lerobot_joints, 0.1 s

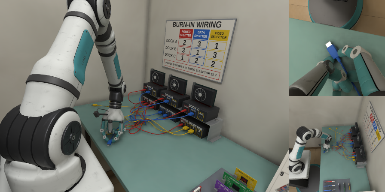R joints -46 36 111 0 57 -1, 329 277 813, -30 -30 -91, 63 65 -42, 39, tips 0 28 100, 15 -4 146, 16 22 108, -16 22 108, -13 -4 146. Torso joints 633. Base. Camera 51 -343 1305, 56 75 -36, 81 -58 6
{"j1.pos": -45.6, "j2.pos": 36.1, "j3.pos": 111.3, "j4.pos": 0.2, "j5.pos": 57.4, "j6.pos": -0.7, "grip.pos": 25, "thumb_x.pos": 0.0, "thumb_y.pos": 28.3, "thumb_z.pos": 99.6, "index_x.pos": 15.0, "index_y.pos": -4.0, "index_z.pos": 146.4, "middle_x.pos": 15.7, "middle_y.pos": 22.1, "middle_z.pos": 108.1, "ring_x.pos": -15.6, "ring_y.pos": 21.8, "ring_z.pos": 108.0, "little_x.pos": -13.2, "little_y.pos": -3.6, "little_z.pos": 146.0, "t1.pos": 633.1, "forward.pos": 0.0, "left.pos": 0.0, "turn_left.pos": 0.0}

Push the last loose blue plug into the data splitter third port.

{"j1.pos": -45.7, "j2.pos": 35.6, "j3.pos": 111.5, "j4.pos": 0.1, "j5.pos": 57.6, "j6.pos": -0.4, "grip.pos": 24, "thumb_x.pos": 0.0, "thumb_y.pos": 27.8, "thumb_z.pos": 99.8, "index_x.pos": 2.7, "index_y.pos": -1.0, "index_z.pos": 140.0, "middle_x.pos": 15.7, "middle_y.pos": 22.1, "middle_z.pos": 108.2, "ring_x.pos": -16.0, "ring_y.pos": 21.6, "ring_z.pos": 108.2, "little_x.pos": -2.9, "little_y.pos": -1.0, "little_z.pos": 140.8, "t1.pos": 632.9, "forward.pos": 0.0, "left.pos": 0.0, "turn_left.pos": 0.0}
